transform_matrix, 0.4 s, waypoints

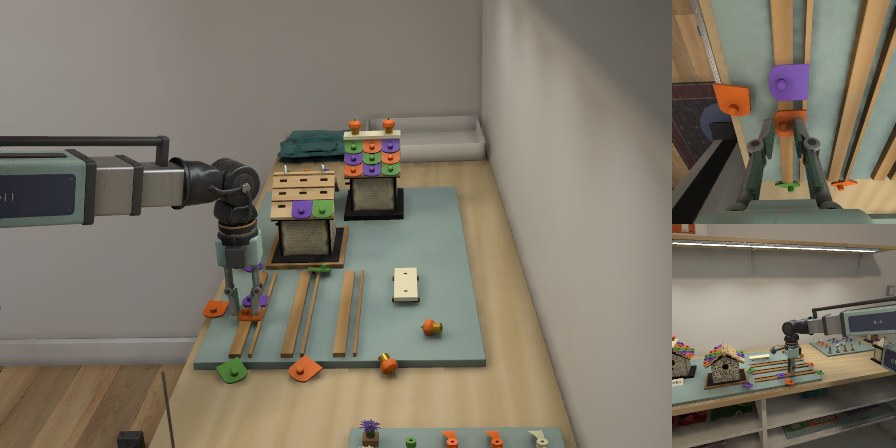R 402 -436 45, 0 0 -100, 0 -100 0, 24. Base. Camera -977 -720 730, 93 8 -36, 6 -100 -5
matrix: 1.000 -0.001 -0.001 0.402 -0.001 -1.000 -0.001 -0.436 -0.001 0.001 -1.000 0.045; gripper: 0.024
base: 0.000 0.000 0.000

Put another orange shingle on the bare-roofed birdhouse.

matrix: 1.000 0.007 0.002 0.402 0.007 -1.000 0.000 -0.437 0.002 0.000 -1.000 0.045; gripper: 0.000
